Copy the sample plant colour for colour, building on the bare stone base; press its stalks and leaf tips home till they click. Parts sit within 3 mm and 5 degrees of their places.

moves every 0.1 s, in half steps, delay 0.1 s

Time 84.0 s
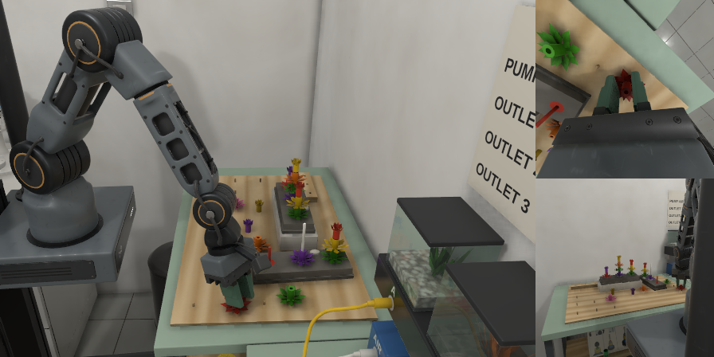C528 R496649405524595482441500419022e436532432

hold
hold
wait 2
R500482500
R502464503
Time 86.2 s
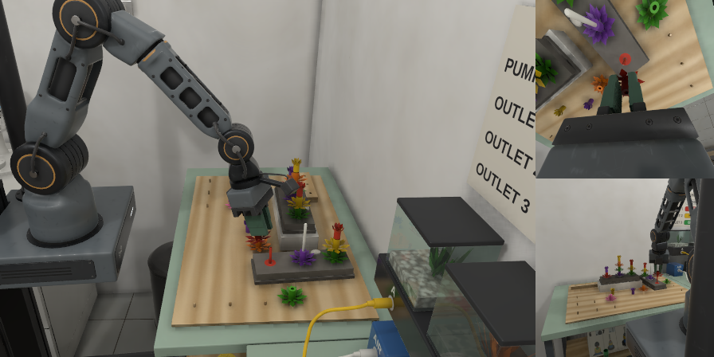C528 R505629436528595489465500406014e427525445

hold
R500498500502500508500
R498496501506500518500
R498494501511500526500
R498494501511500531500
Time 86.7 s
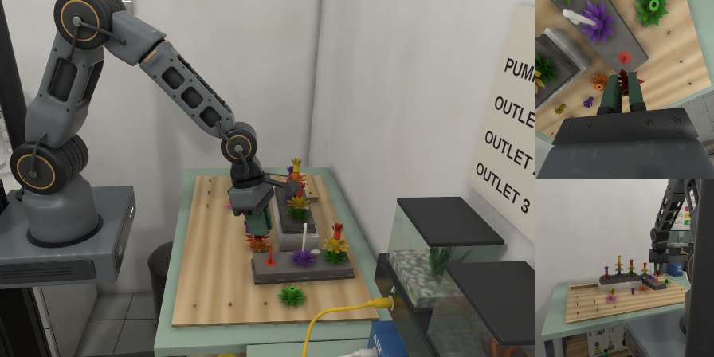C528 R505629436523597491464500407014e428526445

R502498499510500524500
R503506498506500515500
hold
R502504499501500502500
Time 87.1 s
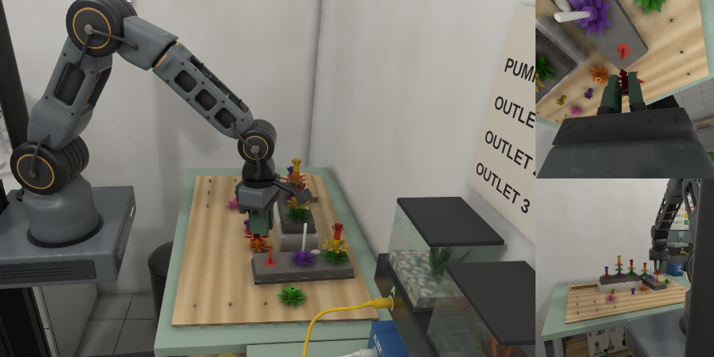C528 R505629436506600498465500406014e433529444

hold
hold
hold
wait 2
R515500494
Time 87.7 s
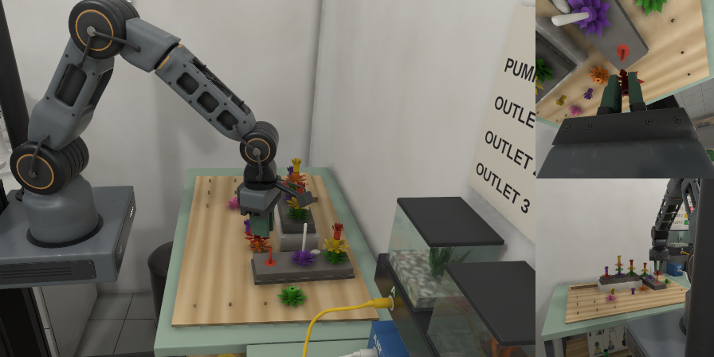C528 R505629436505600498465500406014e434529443

R529502490
R536506486
R532508488
R521508492
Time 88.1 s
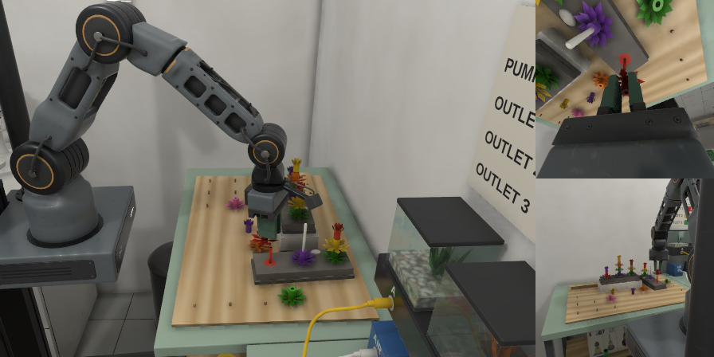C528 R510630434505600498465500406014e437532443

R510510497
R503510498
R502510499
R500510500
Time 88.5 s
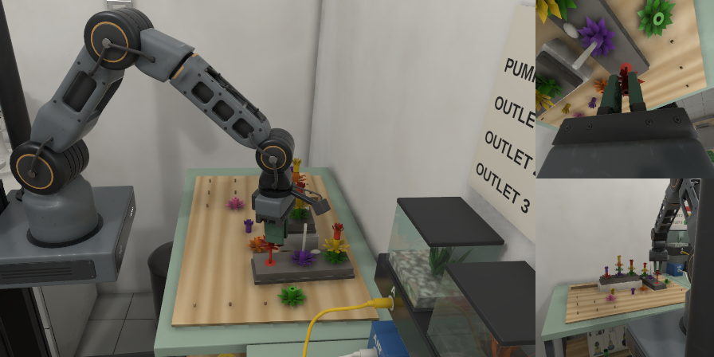C528 R513632433505600498465500406014e440534442

R500510500
R500508500
hold
hold
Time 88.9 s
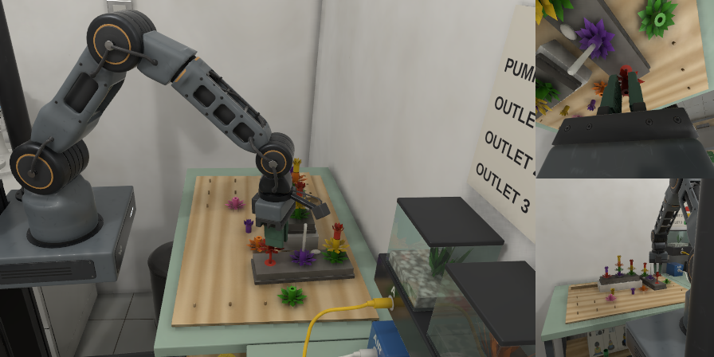C528 R513634433505600498465500406014e441534442

hold
R500520500
R500542500
R500546500
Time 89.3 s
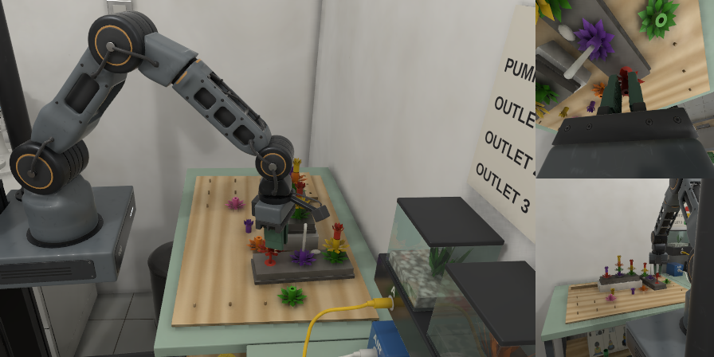C528 R513636433505600498465500406014e442535442

R500534500500500500510
R500518500500500500509
hold
hold
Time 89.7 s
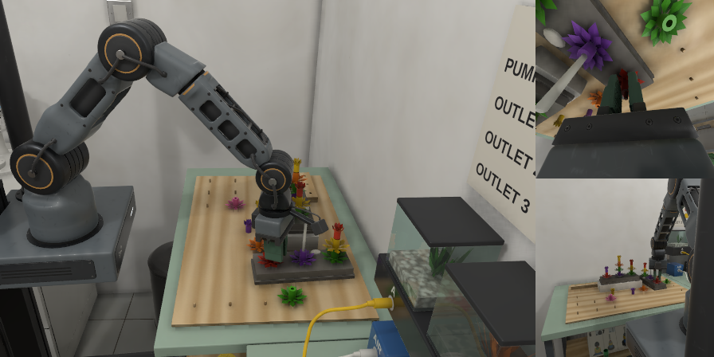C528 R513643433505600498465500406014e446538441

hold
hold
hold
hold
R498482501
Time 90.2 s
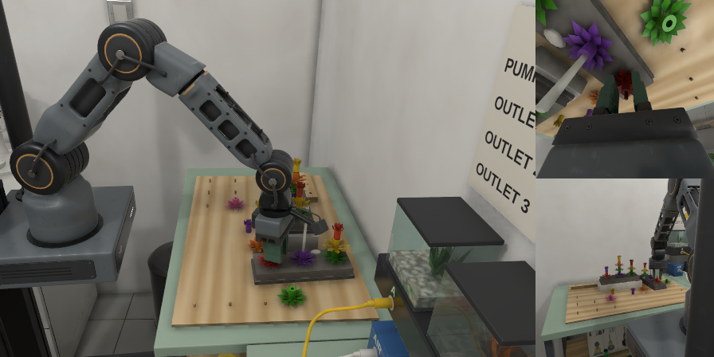C528 R513643433505600498465500406023e446538441

R492464502499502498521
R467458515497508495500
R442470532495514491500
R437484563493514488500
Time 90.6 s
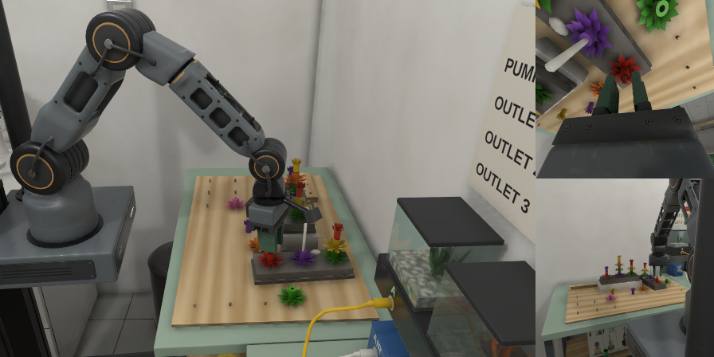C528 R508636435507600497461500408023e441534442

R449498586490512487500
R464508603492510486500
R475510606494506485500
R477512607494506485500
